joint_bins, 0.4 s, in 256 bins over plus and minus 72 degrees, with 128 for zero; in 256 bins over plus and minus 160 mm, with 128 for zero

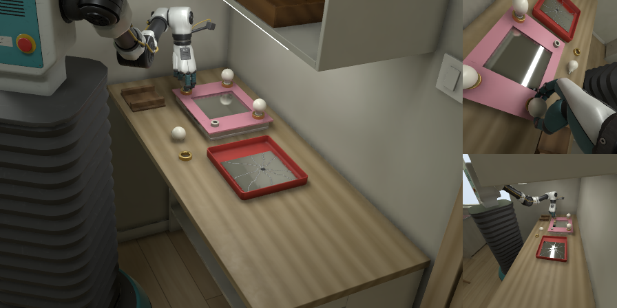R joints 41 1 52 -7 -107 152, 541 -276 88, 34 16 -93, -83 -41 -38, 37, tips 7 22 123, 26 74 126, 6 74 126, -10 43 56, -22 41 51. Torso joints 431. Base. Camera -1297 -668 1033, 83 10 -55, 15 -99 6

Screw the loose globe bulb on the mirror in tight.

128 128 128 128 128 128 163 133 119 129 127 136 128 128 138 127 128 126 133 128 127 132 128 128 128 128
